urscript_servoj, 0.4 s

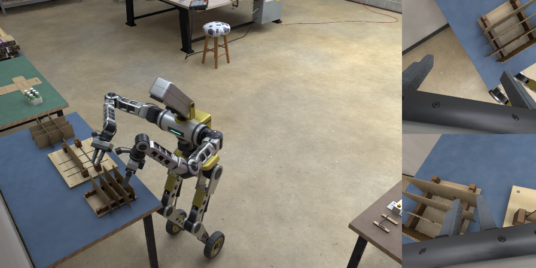R joints 123 77 -119 129 -121 49 52, 487 -261 170, 77 19 -61, 24 -97 0, 24. L joints 93 12 -37 63 -114 115 -17, 561 98 312, 26 -31 -92, -85 -52 -6, 110. Torso joints 371. Base. Camera 1330 1105 1422, -65 -49 -58, -60 80 -1
servoj([2.1450, 1.3407, -2.0725, 2.2480, -2.1140, 0.8541, 0.9059]) # right
rq_move(199) # right
servoj([1.6230, 0.2181, -0.6424, 1.1014, -1.9834, 2.0017, -0.3015]) # left
rq_move(0) # left
set_torso([0.371])
set_base([0.000, 0.000, 0.0000])

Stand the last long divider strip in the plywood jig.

servoj([2.1195, 1.3145, -2.0622, 2.1699, -1.7939, 0.6570, 0.4571]) # right
set_base([0.000, 0.000, 0.0001])
